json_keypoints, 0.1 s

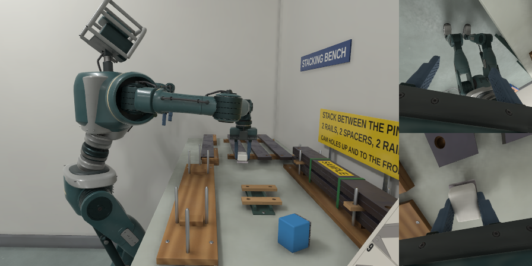R 487 -291 56, 0 2 -100, 74 -67 -1, 39. L 431 283 154, -30 -34 -89, -6 -93 37, 86. Base. Camera -279 -1074 335, 56 81 -16, 82 -57 -1
{"right": {"points": [487.1, -293.3, 176.2, 465.0, -271.6, 56.6, 508.6, -311.0, 55.8]}, "left": {"points": [466.5, 323.3, 260.8, 427.2, 233.7, 173.3, 434.1, 332.0, 133.9]}, "base": [0.0, 0.0, 0.000]}

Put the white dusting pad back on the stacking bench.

{"right": {"points": [487.1, -292.9, 151.2, 468.6, -274.8, 31.4, 505.0, -307.7, 30.9]}, "left": {"points": [466.4, 323.5, 260.7, 427.2, 233.9, 173.2, 434.0, 332.2, 133.8]}, "base": [0.1, 0.2, 0.000]}
